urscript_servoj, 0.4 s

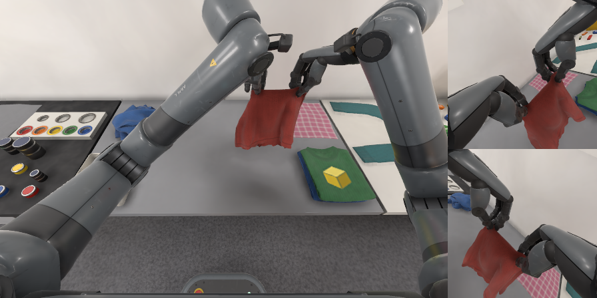R joints 37 47 -4 122 62 -97 31, 559 -202 1064, -1 17 -99, 95 31 4, 1, tips 18 40 122, 25 59 124, 6 58 124, -13 52 121. L joints 60 13 -34 106 34 -101 51, 561 -90 1065, 0 -17 -99, -95 32 -5, 0, tips 17 -46 121, 25 -58 125, 6 -56 124, -13 -52 121. Torso joints 583. Base. Head 0 50. Camera 127 0 1333, 64 0 -77, 0 -100 0
servoj([0.6443, 0.8252, -0.0723, 2.1265, 1.0858, -1.7008, 0.5342]) # right
rq_move(251) # right
set_thumb([0.018, 0.040, 0.122]) # right
set_index([0.025, 0.059, 0.124]) # right
set_middle([0.006, 0.058, 0.124]) # right
set_ring([-0.013, 0.052, 0.121]) # right
servoj([1.0556, 0.2301, -0.5943, 1.8515, 0.5851, -1.7564, 0.8872]) # left
rq_move(255) # left
set_thumb([0.017, -0.046, 0.121]) # left
set_index([0.025, -0.058, 0.125]) # left
set_middle([0.006, -0.056, 0.124]) # left
set_ring([-0.013, -0.052, 0.121]) # left
set_torso([0.583])
set_base([0.000, 0.000, 0.0000])
set_head([0.0006, 0.8723])

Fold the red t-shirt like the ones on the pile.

servoj([0.6007, 0.8736, 0.0423, 2.0333, 1.1524, -1.6957, 0.3893]) # right
rq_move(255) # right
set_thumb([0.021, 0.069, 0.107]) # right
set_index([0.023, 0.038, 0.115]) # right
set_middle([0.006, 0.047, 0.120]) # right
set_ring([-0.013, 0.053, 0.121]) # right
servoj([1.2203, 0.2107, -0.7250, 1.6822, 0.6529, -1.6385, 1.0007]) # left
set_thumb([0.022, -0.070, 0.107]) # left
set_index([0.023, -0.039, 0.116]) # left
set_middle([0.006, -0.048, 0.119]) # left
set_ring([-0.013, -0.053, 0.121]) # left
